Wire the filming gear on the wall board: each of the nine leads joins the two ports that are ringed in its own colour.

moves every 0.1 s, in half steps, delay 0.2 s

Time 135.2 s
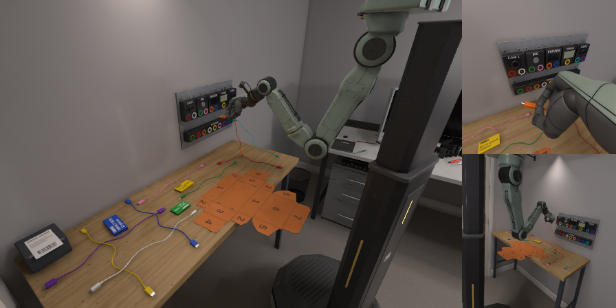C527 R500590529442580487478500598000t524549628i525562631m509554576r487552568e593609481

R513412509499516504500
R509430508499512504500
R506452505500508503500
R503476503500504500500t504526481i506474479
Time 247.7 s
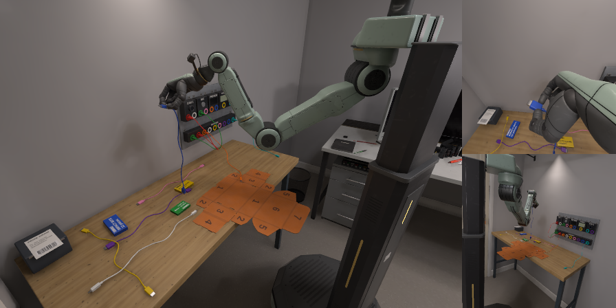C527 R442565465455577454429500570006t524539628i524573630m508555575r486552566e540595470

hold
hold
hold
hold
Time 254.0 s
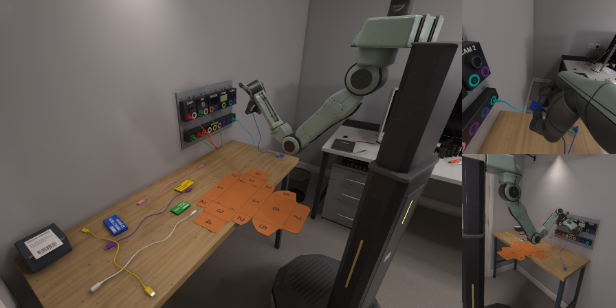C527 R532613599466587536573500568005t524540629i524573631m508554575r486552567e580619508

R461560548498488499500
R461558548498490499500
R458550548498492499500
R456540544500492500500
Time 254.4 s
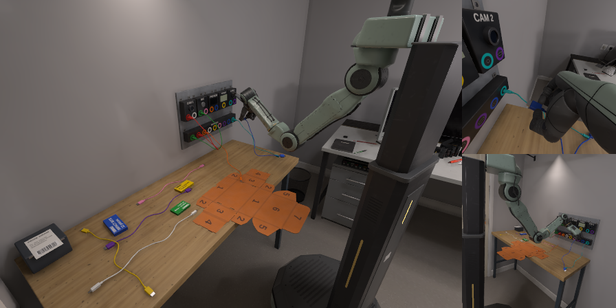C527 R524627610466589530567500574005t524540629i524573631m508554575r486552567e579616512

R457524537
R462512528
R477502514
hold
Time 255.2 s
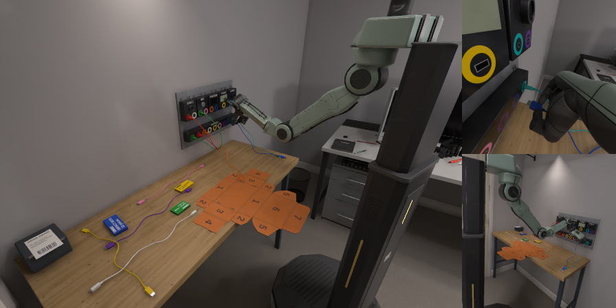C527 R513635620465589528564500577005t524540629i524573631m508554575r486552567e574609518

Rt501514493i503486492m500500499r500500499
R499500502m500500502r500500501
R488500508497492495500
R476498519494484489500
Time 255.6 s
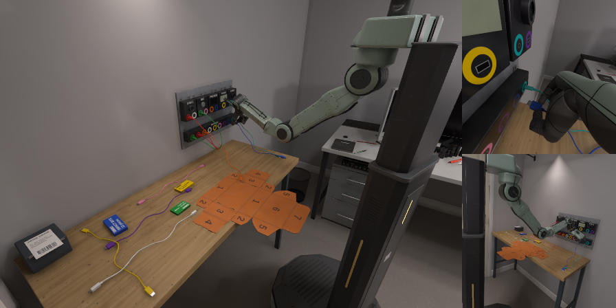C527 R513635620465589529564500577006t524539629i524573631m508555573r486552565e574609518

R476498519495486493500t502515492i503484491m500499501r500499501
R484500512t502519490i503482489
R489500506
R492496506t501514493i501485492
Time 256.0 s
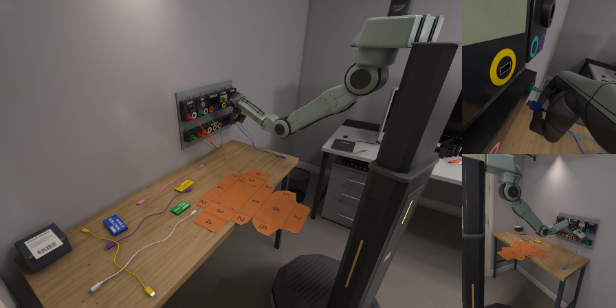C527 R508635623468592523557500582005t524539629i525573631m508554575r486552567e571603522

R496500505i500486492
R498500506
R496500502
R494498498t503517492i502483490
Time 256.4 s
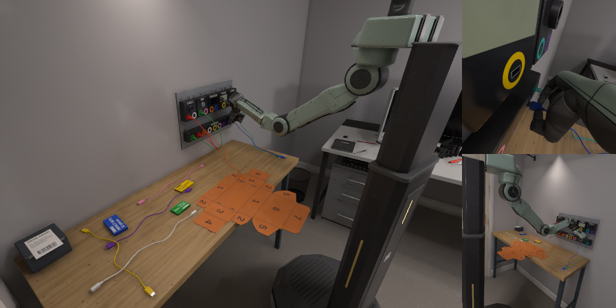C527 R507635624467592523557500582005t523539628i525573631m508554575r486552567e570602523

Rt504520490i503480488
R496498502t504523488i504478486
R496498505t505526485i506476484
Rt505528483i506473482
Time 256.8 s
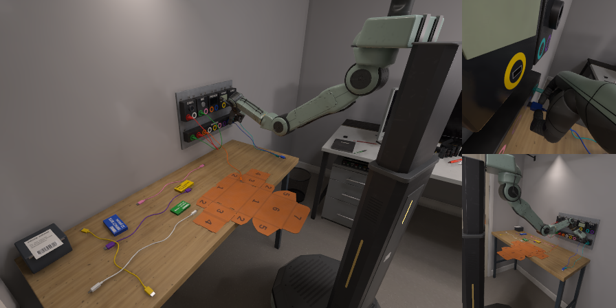C527 R507635624467592523557500582005t522539628i524573631m508554575r486552567e569602523

Rt506530481i506472480
hold
Rt506530482
hold
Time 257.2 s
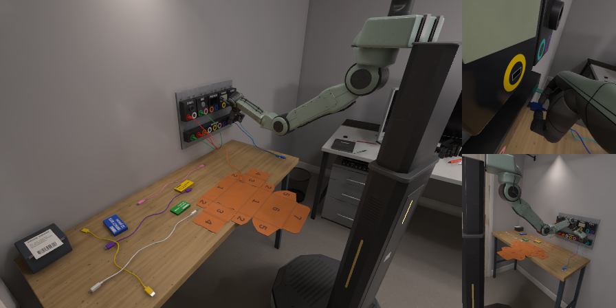C527 R507635624467592523557500582005t522539628i524573631m508554575r486552567e569601523

hold
hold
hold
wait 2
R500500497
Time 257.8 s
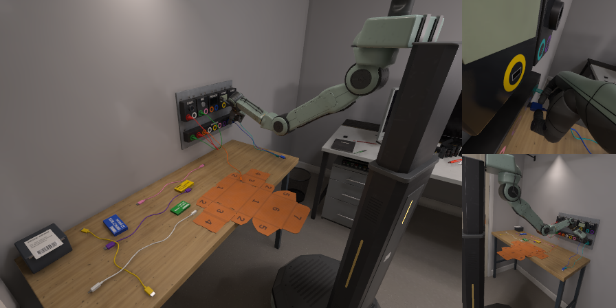C527 R507635624467592523557500582005t522540629i524573631m508554575r486552567e569601523

R504502493
R510502488t506528482i506473481
R519500484t505524486i505477485m500501499r500501499
R522500484t503521489i504480488m500501497r500501498
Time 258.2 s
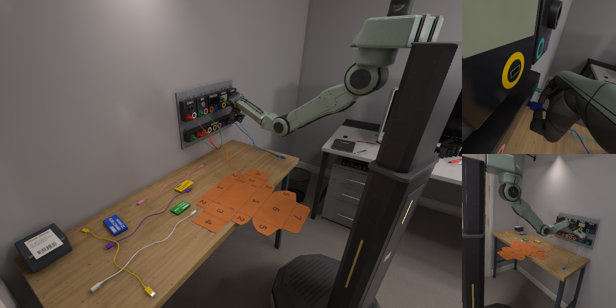C527 R508635623467592523557500582005t524539629i524573631m508554575r486552567e571603521

R519500487t501517491i503484491
R511500494t500514493i502487493m500500499
R503500497m500500501r500500501
hold
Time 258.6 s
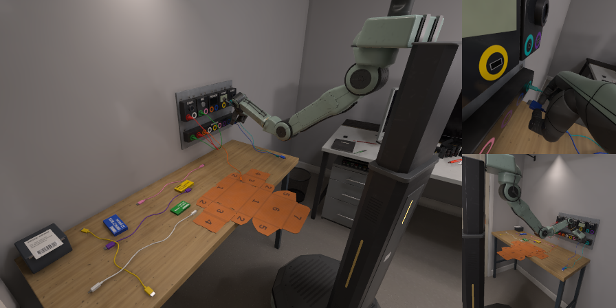C527 R511635620467592523557500582006t526539629i524573631m508555573r486552565e573607519

Rm500499502
R499500502500500497500
R492502509500494494500
R486502517500490494500
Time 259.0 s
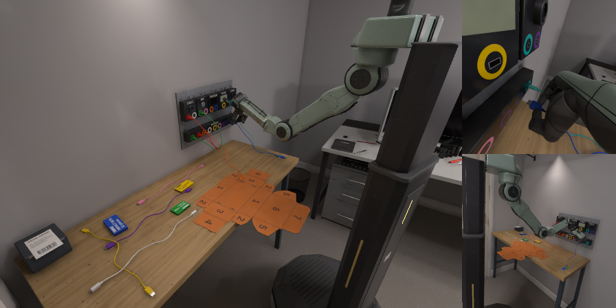C527 R511635620468592523557499582005t526539629i524573631m508554575r486552566e573607519

R486502517
R487500512
R491500508
R492498506
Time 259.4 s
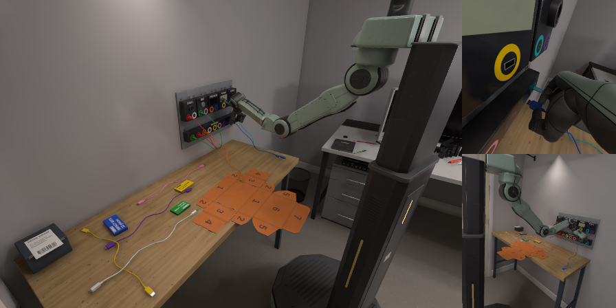C527 R508636623469593521553498585005t526539629i524573631m508554575r486552566e571603522

R495500506
R498500506
R496500502t501517491i503484491m500500501r500499501
R493500499t502521489i504481489
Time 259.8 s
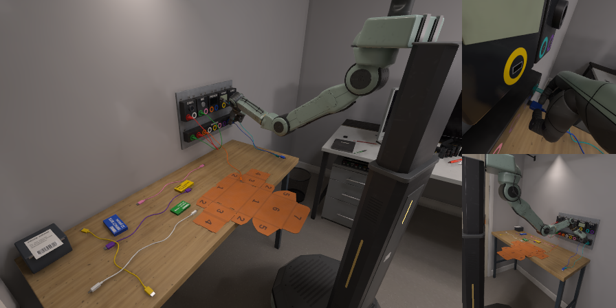C527 R507635624469593522553498585005t525539629i524572631m508554575r486552566e570602523

Rt502523487i505478486
R495500503t503526485i506476484
Rt503529482i506474482
Rt503530481i506473481
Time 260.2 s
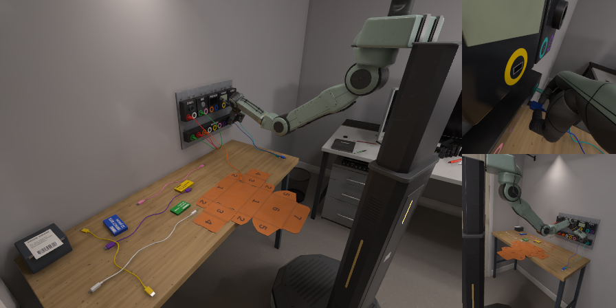C527 R507635624469593522553498585005t524539629i524573631m508554576r486551567e570602523

hold
hold
hold
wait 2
R498502499
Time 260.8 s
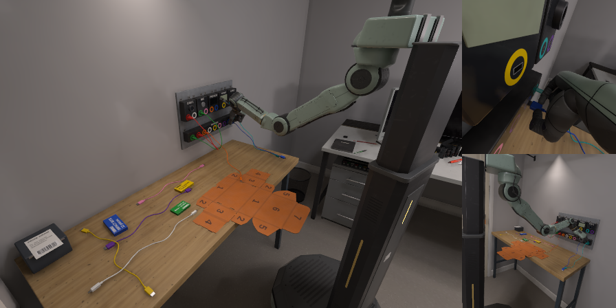C527 R507635624469593522553498585005t524539629i524573631m508554576r486551567e570602523

R504502493
R512502486
R519500484t503527483i505475483m500501499r500501499
R520498486t502523486i504479486m500501497r500501498
R519500487t501519489i503482489
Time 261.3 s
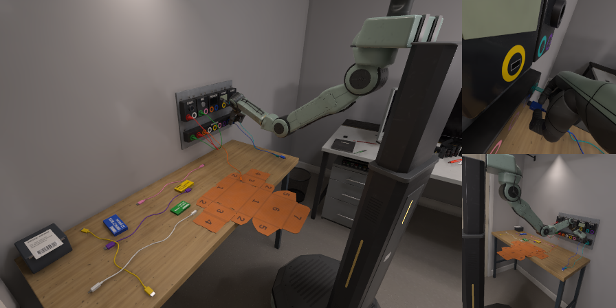C527 R509635622469593522553498585005t524539629i524573631m508554576r486551567e572605521

R511500494t501515492i502486492r500501499
Rt501514493m500500501
Ri497486492r500500501
hold
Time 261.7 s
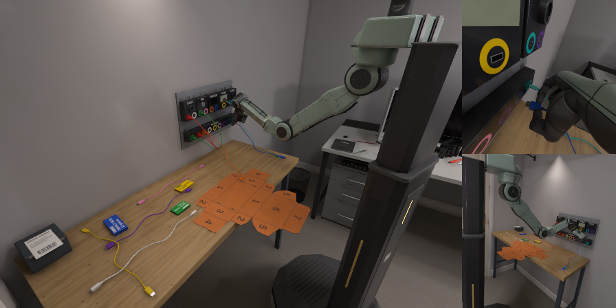C527 R512635620469593522553498585005t524540628i527573631m508555573r486553566e574607519

hold
hold
hold
R489498506500502500500
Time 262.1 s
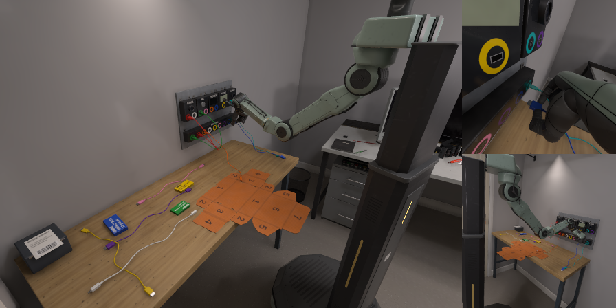C527 R512635620469593521553498585006t524539629i524573630m508555574r486552566e574607519

R480496514502504501500i503486493m500499501r500499501
R480496514
R484498510
R488498508
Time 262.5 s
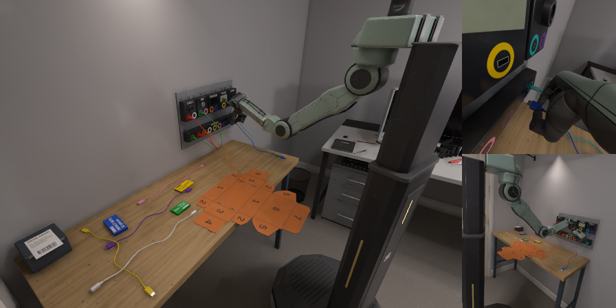C527 R509635622469592523555498584005t524539629i525573631m508554575r486552567e571604521

R492498506
R498500506
R498500506
R494500500t503517491i501483490
